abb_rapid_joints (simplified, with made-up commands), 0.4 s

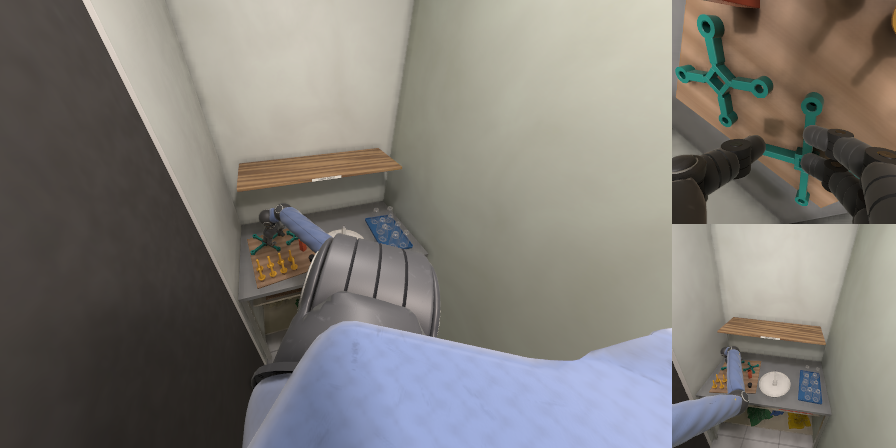R joints 7 43 24 68 -47 -64 -49, 640 -975 878, 18 -42 -89, 38 86 -33, 36, tips 0 -30 177, 15 28 178, -15 29 178. Torso joints 931. Base. Head -77 38. Camera 74 -95 1759, 18 -76 -62, -97 -23 0
MoveAbsJ [7.0,43.3,23.6,68.5,-47.2,-64.5,-49.4], v10, fine, tool0;
g_MoveTo 35.9;
Set_thumb [0.0,-30.1,176.9];
Set_index [15.2,28.2,178.4];
Set_middle [-15.2,28.5,178.1];
Set_torso [931.0];
Set_base [0.0,0.0,0.0];
Set_head [-77.0,38.0];

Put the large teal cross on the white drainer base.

MoveAbsJ [22.0,43.0,28.9,49.8,-61.3,-68.0,-51.7], v200, fine, tool0;
g_MoveTo 36.1;
Set_thumb [0.0,-29.4,176.9];
Set_index [15.2,28.3,178.4];
Set_middle [-15.2,28.4,178.2];
Set_head [-76.9,38.0];
